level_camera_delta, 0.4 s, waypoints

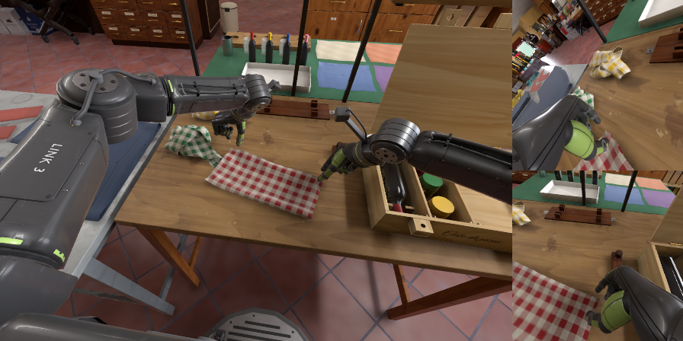R 184 473 387, -50 86 -7, 39 30 87, 23, tips 15 20 124, 15 73 125, 7 43 74, -10 40 66, -21 39 60. L -73 475 527, 0 100 -6, 75 -4 -66, 17, tips 15 -24 125, 15 -69 126, 6 -43 74, -10 -40 66, -21 -39 60. Base. Head 8 50. Camera 528, 0 77 64, 100 0 0

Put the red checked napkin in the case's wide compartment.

R494438499521463469499t500500500i500500500m500500500r500500500l500500500 L454429502511544491501t500500500i500500500m500499500r500500500l499500499 B500500500 E500500
